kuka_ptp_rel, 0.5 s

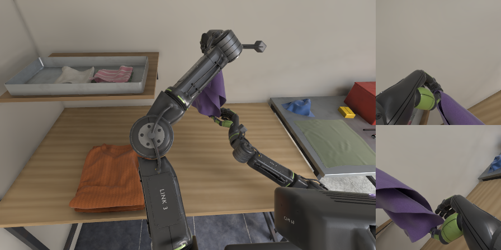R joints 60 11 -59 89 -23 -55 150, 667 51 231, 70 72 -2, 71 -69 15, 35, tips 15 22 124, 21 72 125, 4 72 125, -13 72 122, -27 74 109. L joints 131 16 -94 58 68 -64 50, 662 91 505, 59 1 -81, -81 -2 -59, 0, tips 15 -49 120, 20 -57 125, 4 -55 124, -13 -52 122, -28 -54 110. Torso joints 305. Base. Camera -49 228 777, 76 -5 -65, -5 -100 1

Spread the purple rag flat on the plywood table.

R: PTP_REL {A1 2.32, A2 4.28, A3 -0.75, A4 1.00, A5 8.76, A6 7.19, A7 -4.75}
R: GRIP(19.9)
R: SET_thumb({thumb_x 0.8, thumb_y 8.5, thumb_z -0.8})
R: SET_index({index_x 0.0, index_y -6.3, index_z -0.3})
R: SET_middle({middle_x 0.0, middle_y -4.1, middle_z -0.3})
R: SET_ring({ring_x 0.0, ring_y -6.5, ring_z 0.1})
R: SET_little({little_x 0.0, little_y -6.8, little_z 0.0})
